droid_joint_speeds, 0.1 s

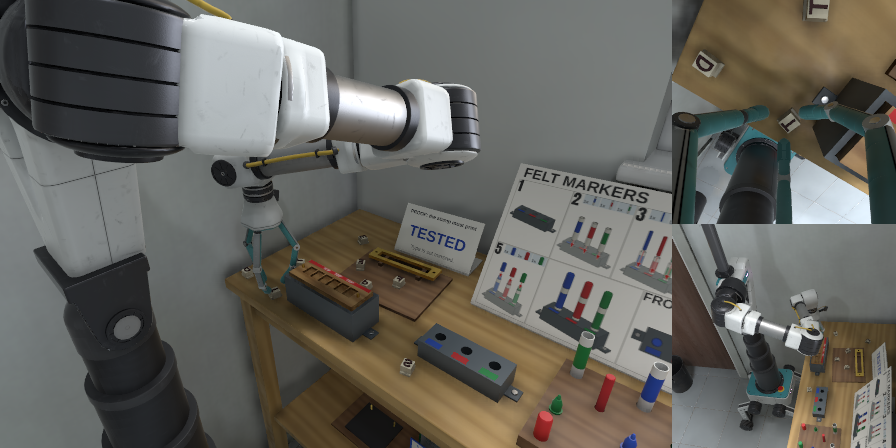R joints 75 11 -112 121 64 -78 -158, 332 104 35, 0 0 -100, 7 -100 0, 38, tips 0 -25 200, 21 13 199, -22 13 199. Torso joints 401. Camera -90 -539 568, 62 63 -47, 70 -72 -5

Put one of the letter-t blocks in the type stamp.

[-0.05, -0.03, -0.05, -0.07, -0.06, 0.04, 0.00, 0.78, 0.000, 0.000, 0.000, 0.000, 0.000, 0.000, 0.000, 0.000, 0.000, 0.000]
